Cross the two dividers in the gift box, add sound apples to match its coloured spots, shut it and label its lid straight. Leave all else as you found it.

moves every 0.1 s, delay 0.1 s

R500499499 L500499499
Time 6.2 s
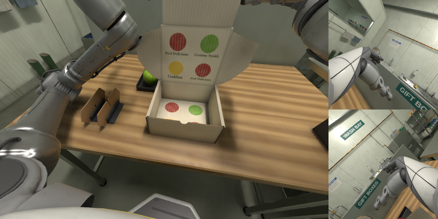C547 R564506349456504590589488545103t509490633i525612635m507613635r489613631e643521267 L478504389554516583576532444104t509510633i525388635m507387635r489387631e411568336

R500498499 L500497499
R500494499e500496501 L500494499e500496500
R500488499e500490501 L499488499e500490499
R499482498e500484501 L499483498e499485499
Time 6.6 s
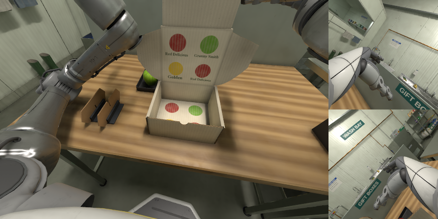C547 R564506349456504590589488544103t509490633i525612635m507613635r489613631e643521267 L478504389554516583576532444104t509510633i525388635m507387635r489387631e411568336

R499478498e500481501 L499478498e500481500
R500474499e500478500 L500474499e501477501
R500472499e500477500 L500471499e502475502
R500474499e500479500 L500474499e502477501
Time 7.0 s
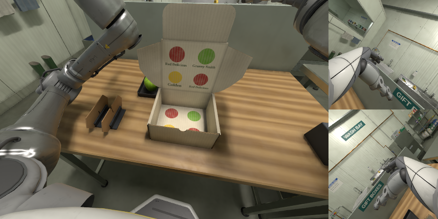C547 R564505349456504590589488545103t509490633i525612635m507613635r489613631e643522267 L478503389554516583576532444104t509510633i525388635m507387635r489387631e411569336

R500479499e500481501 L500479498e500481500
R499478499e500480501 L500478499e500480500
R499478498e500480501 L500478499e500480500
R500477498e500480501 L499477498e501480500
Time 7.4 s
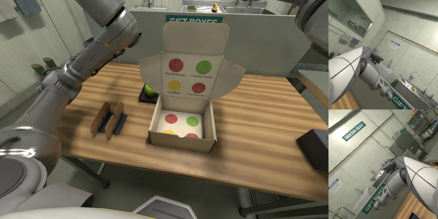C547 R564504349456504590589488545103t509490633i525612635m507613635r489613631e643520267 L478502389554516583576532444104t509510633i525388635m507387635r489387631e411567337

R500477499e500480501 L500477498e500480500
R500478499e500480501 L500478499e500480500
R499479499e500480501 L500479499e500480500
R500479499e500481501 L499479499e500481499
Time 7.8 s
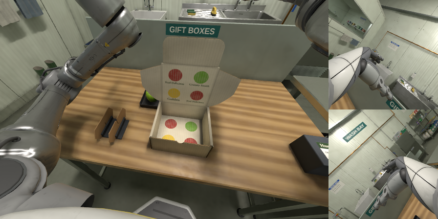C547 R564504349456504590589488545103t509490633i525612635m507613635r489613631e643520267 L478503389554516583576532444104t509510633i525388635m507387635r489387631e411567337

R500477498e500479501 L499477498e500479500
R500477498e500479501 L500477498e500478500
R499477498e500479501 L500477499e500478500
R499477499e500480501 L500477499e501479500
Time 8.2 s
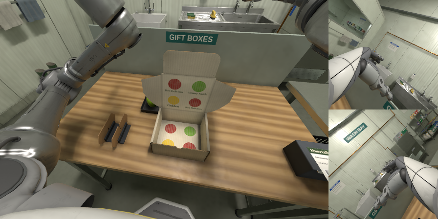C547 R564504348456504590589488545103t509490633i525612635m507613635r489613631e643520267 L478503389554516583576532444104t509510633i525388635m507387635r489387631e411567336

R500478499e500480501 L500478499e501480500
R500477499e500479500 L500477498e500479500
R500478499e500480500 L500478498e500480500
R499481498e500482501 L499480499e500482499
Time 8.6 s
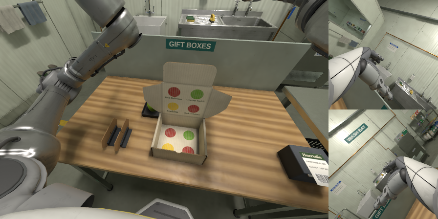C547 R564504349456504590589488545103t509490633i525612635m507613635r489613631e643520267 L478503389554516583576532444104t509510633i525388635m507387635r489387631e411567336

R500486498e501485502 L499485499e498486498
R500491499e501491501 L500491499e498492498
L500497499
hold
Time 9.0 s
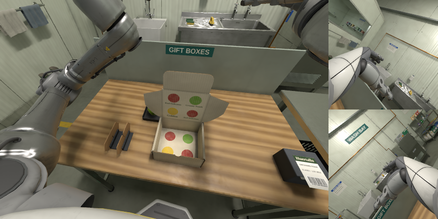C547 R564506349456504590589489545103t509490633i525612635m507613635r489613631e643521267 L479505389554516583576532444104t509510633i525388635m507387635r489387631e411569336

hold
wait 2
L500498498
R499495499e500497501 L500495498e501497500
R500490499e500492501 L500490499e500492500
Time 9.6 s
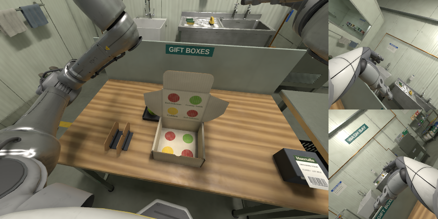C547 R564506349456504590589488545103t509490633i525612635m507613635r489613631e643521267 L478504389554516583576532444104t509510633i525388635m507387635r489387631e411568336

R500484498e500486501 L499484499e500486500
R500479498e500482501 L499479498e500481500
R499474498e500478501 L500474498e501477501
R499471498e499476501 L500471498e502475502
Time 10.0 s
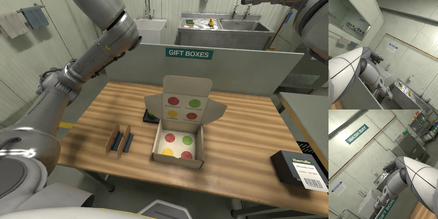C547 R564505349456504590589488544103t509490633i525612635m507613635r489613631e643520267 L478504389554516583576532444104t509510633i525388635m507387635r489387631e411567336

R500474499e500478501 L500473499e502477501
R500475499e500479501 L499475499e501478500
R500477499e500479501 L500477499e500478500
R499476498e500478501 L500477498e500478500
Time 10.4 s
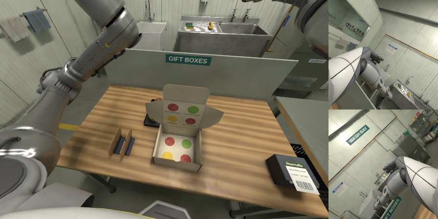C547 R564504349456504590589488545103t509490633i525612635m507613635r489613631e643519267 L478503389554516583576532444104t509510633i525388635m507387635r489387631e411566336

R499477498e500479501 L500476498e500479500
R499476498e500479501 L499476498e500479500
R500476499e500479501 L499476498e501479500
R500476499e500479500 L500476498e501479500
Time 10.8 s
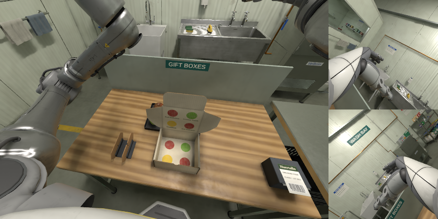C547 R564504348456504590589488545103t509490633i525612635m507613635r489613631e643519267 L478503389554516583576532444104t509510633i525388635m507387635r489387631e411566336

R500477498e500479500 L500477499e501478500
R500478498e500480501 L500477499e500479500
R499478498e500480501 L500478498e500479499
R499477499e500480501 L500477498e500479500
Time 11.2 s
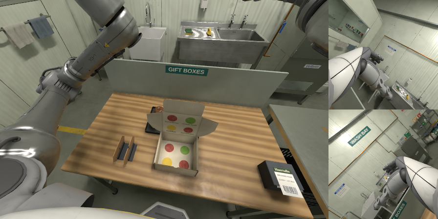C547 R564504348456504590589488544103t509490633i525612635m507613635r489613631e643520267 L478503389554516583576532444104t509510633i525388635m507387635r489387631e411567336

R499478499e500481501 L499479499e500481500
R500479499e500482501 L499479499e501482500
R500480498e500482501 L500479498e500482500
R500479498e500481501 L500478498e500480500
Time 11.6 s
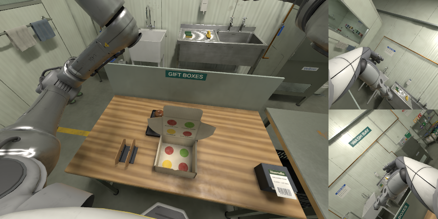C547 R564504349456504590589488545103t509490633i525612635m507613635r489613631e643519267 L478503389554516583576532444104t509510633i525388635m507387635r489387631e411566336

R500480498e500482501 L500480498e499482499
R500484498e501484501 L499485498e498485498
R499491498e500490501 L499491499e499491498
R499496499
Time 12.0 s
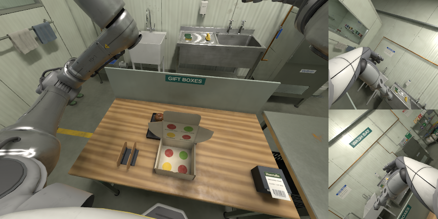C547 R564506348456504590589488545103t509490633i525612635m507613635r489613631e643521267 L478504389554516583576532444104t509510633i525388635m507387635r489387631e411568336

L500499499
hold
hold
hold
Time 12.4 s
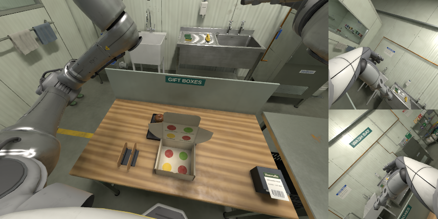C547 R564506348456504590589489545103t509490633i525612635m507613635r489613631e643521267 L478504389554516583576532444104t509510633i525388635m507387635r489387631e411568336

hold
R498502499499499501500
R495509500497496504500
R490518502495493508500e503509501
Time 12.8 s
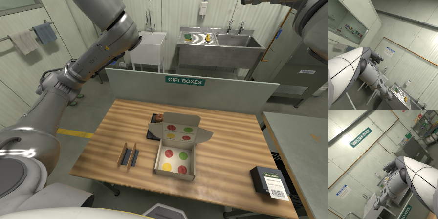C547 R564507349455504589588490546103t509490633i525612635m507613635r489613631e643522267 L478504389554516583576532444104t509510633i525388635m507387635r489387631e411568336

R486527502492490513500e504511500
R481536500488486517500e505515498
R477543498484484523500e506520498
R473547494481483529500e506523498
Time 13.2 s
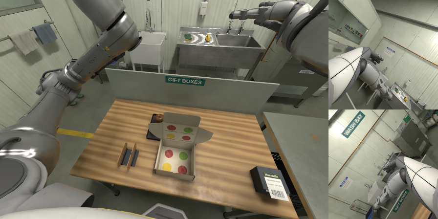C547 R557520349440505580579515559103t509490633i525612635m507613635r489613631e645528267 L478505389554516583576532444104t509510633i525388635m507387635r489387631e411568336

R470549488477483535500e508525496
R468549482473483541500e508528494
R468546477469484547500e508529491
R469539473465487553500e508533490
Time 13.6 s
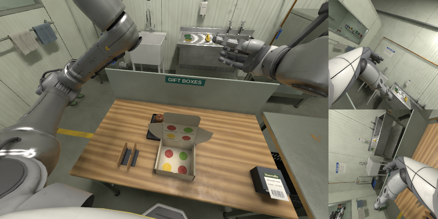C547 R543540344424491564541570559103t509490633i525612635m506613635r489613631e648539265 L478505389554516583576532444104t509510633i525388635m507387635r489387631e411569336

R473529472460490558500e508534488 Le500501500
R479518474457493562500e507535486
R488508479454497565500e507533483
R498500487453500567500e507534481
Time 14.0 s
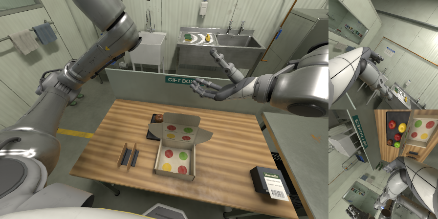C547 R534549334436466569461592508103t509490633i525612635m506613635r489613631e651552259 L478504389554516583576532444104t509510633i525388635m507387635r489387631e411568336

R509494496452503569500e506533480
R521494505452505571500e503533480
R532496513454508571500e503533479
R543501519458511570500e501532480
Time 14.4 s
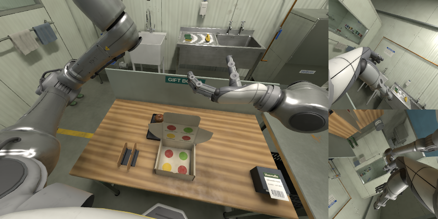C547 R542548335473478594404507473103t509490633i525612635m506613635r489613631e653564250 L478504389554516583576532444104t509510633i525388635m507387635r489387631e411568336

R553509523462513568500e500531479
R561519523466515566500e500528478
R566528521471518562500e499524479
R567537516475521557500e499521481
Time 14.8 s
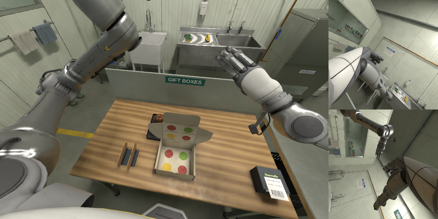C547 R565555345493519598442419512103t509490633i525612635m506613635r489613631e654573240 L478504389554516583576532444104t509510633i525388635m507387635r489387631e411568336

R566543510479523552500e498518483
R562547503483524545500e498516484
R556546497486524538500e498514486
R549544492489523531500e498512489
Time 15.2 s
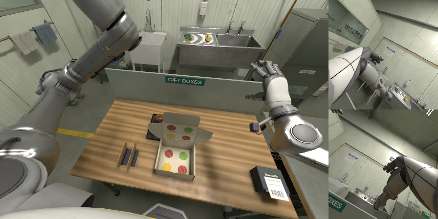C547 R592575348499545589516412544103t509490633i525612635m506613635r489613631e653579232 L478505389554516583576532444104t509510633i525388635m507387635r489387631e410569336

R540538490491520525500e498510492
R532531489493517519500e498507494
R523523490495513513500e498506496
R513514493497509507500e498505500
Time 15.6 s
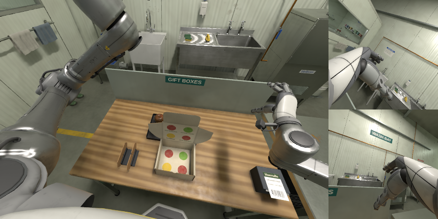C547 R608590344504556583555430545103t509490633i525612635m506613635r489613631e653581228 L478504389554516583576532444104t509510633i525388635m507387635r489387631e410568336

R505506497
R501501499
hold
hold
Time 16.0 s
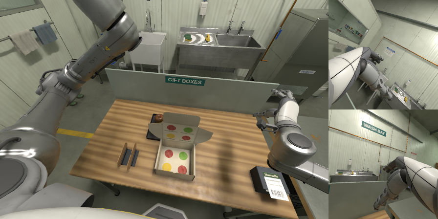C547 R611593343506557582560433543103t509490633i525612635m506613635r489613631e653582228 L478505389554516583576532444104t509510633i525388635m507387635r489387631e410568336

hold
hold
R499498498
R498497498
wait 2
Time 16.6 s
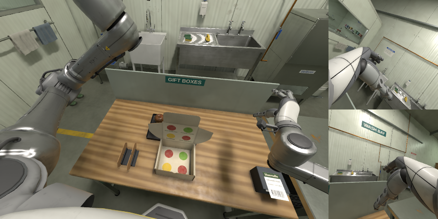C547 R611593343506557582560433543103t509490633i525612635m506613635r489613631e653582228 L478505389554516583576532444104t509510633i525388635m507387635r489387631e410568336

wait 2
Ri498500500m499490500r500496501
Ri495500500m499463491r499475499
Ri493500500m499442467r499439478
Ri494500499m501450450r500438450
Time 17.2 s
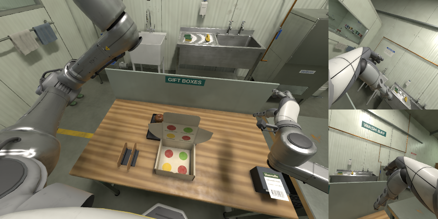C547 R611593343506557582560433543086t509490633i520612635m506573624r487581628e653582228 L478505389554516583576532444104t509510633i525388635m507387635r489387631e410568336

Rm501474461r502463445
Rm501493482r502491464
Rm501498493
Rm500500495r500500496
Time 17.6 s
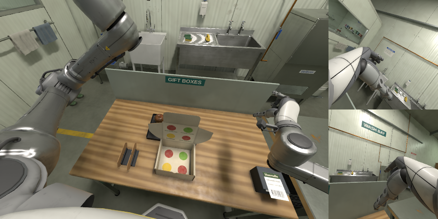C547 R611593343506557582560433543071t509490633i517608636m507547584r489544573e653582228 L478505389554516583576532444104t509510633i525388635m507387635r489387631e410568336

Rt501504501i499500500m500500496 L498502498t500498501i500502501m500502500r500502500
Rt501508501i499497500 L496512495499499500500t501494501i500506501m500506500r500506500
Rt502510501i500494500 L493524492498499501500t501491500i500509500m500509500r500509500
Rt501510500i500491500 L490536488496499502500t502490500i500508499m500510500r500510500e486523487
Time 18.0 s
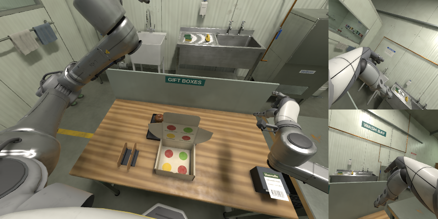C547 R611593343506557582560433543064t510496634i516605636m507547581r489544572e653582228 L478508388553517583577532444097t509505634i525394637m506392635r489391631e410570335

Rt501509500i500491500 L488545485495498502500t502490500m500511500r500510500e484526484
Rt502509500i500491500 L487550483495497502500t502490500i500505499m500511500r500511500e484530481
Rt501510500i500491500 L488553483494497502500t502490500i500507500m500511500r500511500e485531479
Rt501509500i500491500 L489553483493497502500t502490500i500510500m500511500r500511500e485531478
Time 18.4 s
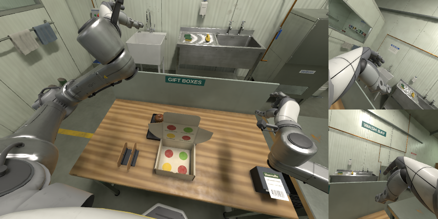C547 R611593343506557582560433543043t512509634i516592636m507547580r489544572e653582228 L472530381550525583578530445070t512491634i525403635m506407635r489407631e402584326

Rt501509500i500491500 L489554482493497502500t502489500i500511500m500511500r500511500e486530476
Rt501509500i500490500 L490553481493497502500t502490500i500511500m500511500r500511500e487529476
Rt501508500i500490500 L490553480492497502500t501491500i500511500m500511500r500511500e497537474
Rt501507500i500489500 L492552480492497502500t501491500i500510500m500511500r500511500e527568466
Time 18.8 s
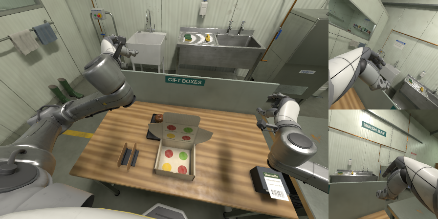C547 R611593343506557582560433543029t513519634i516581636m507547580r489544572e653582228 L468550375546533583579527445046t514480634i525416635m506420635r489419631e398593319

Rt501508500i500489499 L493552479491496503500t501491500i500511500m500505500r500505500e556590454
Rt501509500 L493553478491495503500t501496500i500505500m500504500r500505500e567587443
Rt502510500i501493500 L494552477491495503500t500498500i500505500m500502500e556567440
Rt500505498i501492498m500500499r500500499 L494552477490495502500i500501500m500501500r500502500e541549441
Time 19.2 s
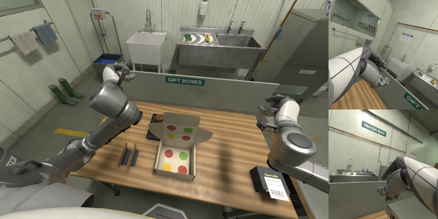C547 R611593343506557582560433543011t515530634i517569636m507547580r489544572e653582228 L465575365539546579581523446028t515471634i525427635m506428635r489428631e419630294

Rt500499500i500499500m500501500 L494551476490494502500t501490498i500506499m500503499e536538440
Rt500501500i499500500m500501500 L494552476489494502500t500499500i500501500m500501500e534531438
Rm500500501 L494552475489494503500t500497500i500502500m500502500e520522443
Rt500504499i500497499 L495551475488494503500t499504501i500498500m500499500r500499500e506513451
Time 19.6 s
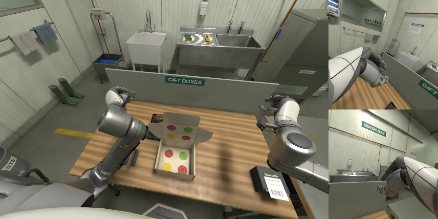C547 R611593344506557582560433543008t516533634i517566635m507548580r489544571e653582228 L462598355531559574585518450022t516468634i525430635m506430635r489429631e431644269

Rt502517495i503483494m500500497r500500498 L495550475488494502500t500502500i500499500r499500500e499508456
Rt500501500i500501500m500500499r500500501 L494549474487494502500t500501500m500499500r499500500e499505459
Rt500504499i501497499m500500499r501500500 L493550473487494503500r500501500e500504461
Rt498492502i498510503m500500501r500500501 L494549473486494503500i500501500r501500500e502502464
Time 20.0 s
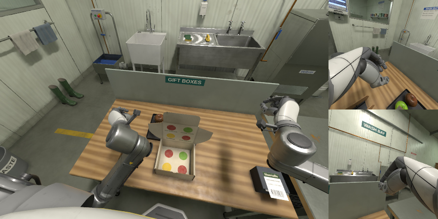C547 R611593344506557582560433543000t517539633i518561634m507547579r489544571e653582229 L460619344523572565588513455024t515469634i525429635m506429635r488429631e431646251

Rt499496502i499505502m500500501 L494548473486493502500e503501466
L493548472485493502500e504499469
L492548472484493503500e505499471
L492548472484493503500e507498474
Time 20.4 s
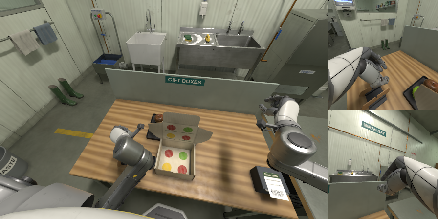C547 R611593344506557582560433543005t516535635i517566636m507547580r489544571e653582229 L458638334515584553592508461023t515469634i525430635m506429635r489429631e431646239

L492547472484492503500e508498476
L493544473485492503500e508498480
L493539475486493503500e508498484
L494531481489495502500e507499489
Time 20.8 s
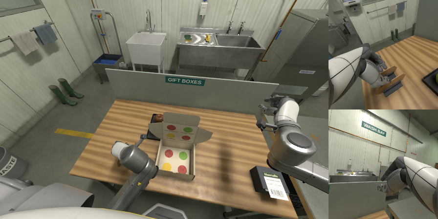C547 R611593344506557582560433543005t516535635i517566636m507547580r489544571e653582229 L455658322506594534595505470023t515469634i525430635m506429635r489429631e434645229

L495521487492496501500e505500494
L497510493
hold
hold
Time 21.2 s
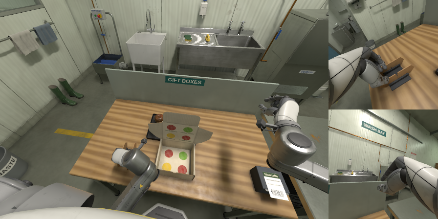C547 R611593344506557582560433543005t516535635i517566636m507547580r489544571e653582229 L453665317503597526597504474023t515469634i525430635m506429635r489429631e436645225

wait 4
L498499500
hold
hold
L499510501t500501500i500499500r500501500
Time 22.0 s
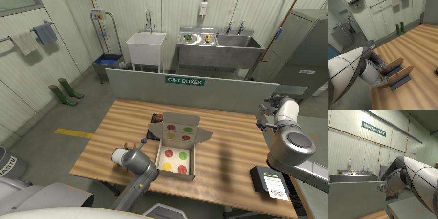C547 R611593344506557582560433543005t516535635i517566636m507547580r489544571e653582229 L453665317503597526597503474023t515469634i525430635m506429635r489429631e436645225

L498520504t500498500i500502500m500503500r500503500
L498525505t500493498i500504499m500502499
L499523505t500500501i500500501m500501500r500501500
L499522505t499500500i500499500e497500503
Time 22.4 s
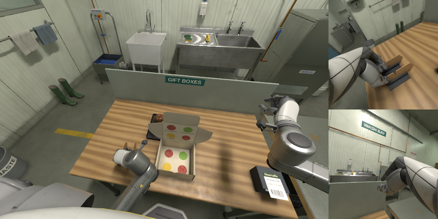C547 R611593344506557582560433543005t516535635i517566636m507547580r489544571e653582229 L453673319503597526597504474017t516465633i525432635m506431635r489431631e435645224

L499519504t501489497i499506498m500504499e496501504
L499511502t500500501i500501500m500501500
Lt500495499i500503500m500501500r500501500
Lt500489496i500506498m500503499
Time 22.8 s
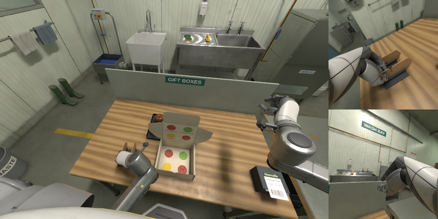C547 R611593344506557582560433543005t516535635i517566636m507547580r489544571e653582229 L453679320503597526597504474013t516463633i524434635m506433635r489431631e434645225

Lt499503501i500499501m500499501
Lt499506502i500498501m500500501r500502500
Lt498509503i500495502m500502501r500505500
Lm500505500r500505500
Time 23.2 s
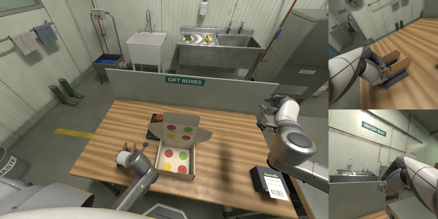C547 R611593344506557582560433543005t516535635i517566636m507547580r489544571e653582229 L453679320503597526597503474013t516462634i524434635m506433635r489432631e434645225

Lm500505500r500505500
Lm500505500r500505500
Lm500505500r500505500
Lm500505500r500505500
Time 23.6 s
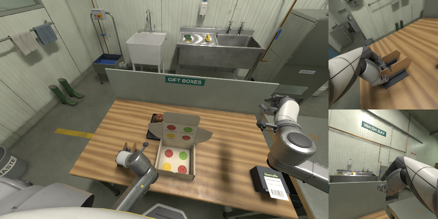C547 R611593344506557582560433543005t516535635i517566636m507547580r489544571e653582229 L453679320503597526597503474014t516466635i524432636m506440635r489440632e434645225

Lt500497500i500502500m500500499r500502500
Lt501489497i500506498m500501498
Lt500497500i500502500m500502500r500502500
Lt500497500i500504500m500503501
